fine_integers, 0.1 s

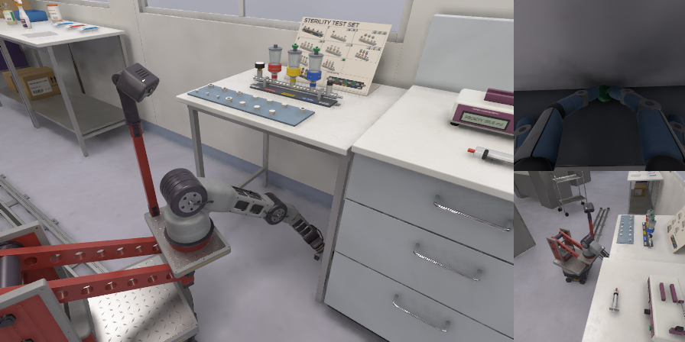R 953 -200 32, 27 -75 -61, 94 33 1, 12, tips 19 -7 145, 18 21 149, -18 102 129, -18 -102 129. Base. Camera 38 -804 1316, 46 70 -55, 84 -55 0
95265,-19986,3222,13377,18801,-6547,1242,1949,-706,14491,1842,2136,14855,-1842,10235,12857,-1842,-10214,12863,0,0,0

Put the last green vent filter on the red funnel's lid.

95012,-19524,3221,13386,18803,-6555,0,1866,179,14078,1842,1436,14659,-1842,10216,12801,-1842,-10219,12802,-4,10,5
